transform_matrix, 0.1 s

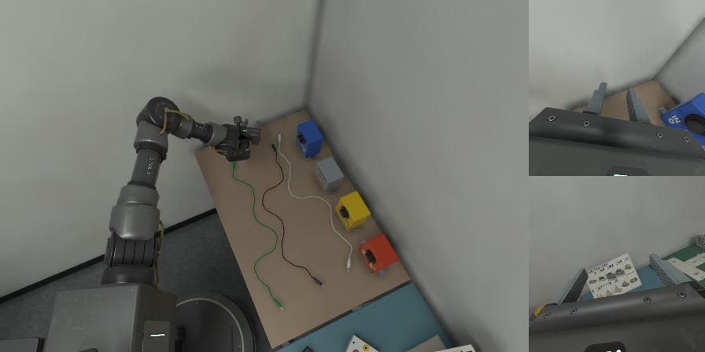R 472 -446 509, 99 13 -7, 12 -98 -13, 110. L 366 823 143, 26 86 -43, 96 -28 3, 36. Base. Camera 396 77 1200, 0 43 -90, 100 -7 -3
right matrix: 0.085 0.120 0.989 0.472 -0.123 -0.984 0.130 -0.446 0.989 -0.133 -0.069 0.509; gripper: 0.110
left matrix: 0.091 0.960 0.264 0.366 0.425 -0.277 0.862 0.823 0.901 0.034 -0.433 0.143; gripper: 0.036
base: 0.000 0.000 0.000

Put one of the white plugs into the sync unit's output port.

right matrix: 0.086 0.119 0.989 0.473 -0.124 -0.984 0.129 -0.446 0.989 -0.133 -0.070 0.508
left matrix: 0.090 0.965 0.246 0.373 0.436 -0.260 0.862 0.823 0.896 0.030 -0.444 0.119
